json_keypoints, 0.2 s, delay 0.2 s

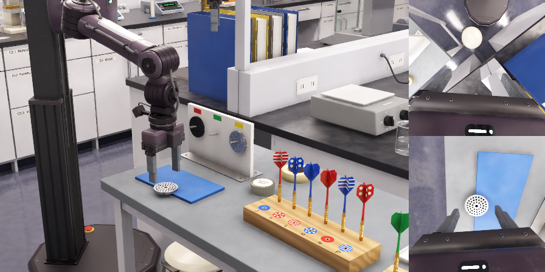R 397 -659 56, 0 1 -100, 54 84 1, 78. L 491 -73 331, 0 0 -100, 0 100 0, 110. Camera 609 -2006 640, -8 94 -34, 100 8 -1
{"right": {"points": [396.9, -659.2, 175.9, 370.7, -699.8, 55.6, 423.5, -617.2, 56.2]}, "left": {"points": [491.3, -73.4, 451.1, 491.1, -8.2, 331.2, 491.1, -138.2, 331.0]}}

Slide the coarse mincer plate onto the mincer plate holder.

{"right": {"points": [398.9, -659.5, 159.5, 371.4, -701.0, 39.8, 424.9, -618.9, 39.2]}, "left": {"points": [491.2, -73.1, 450.9, 491.1, -8.0, 331.0, 491.1, -138.0, 330.9]}}
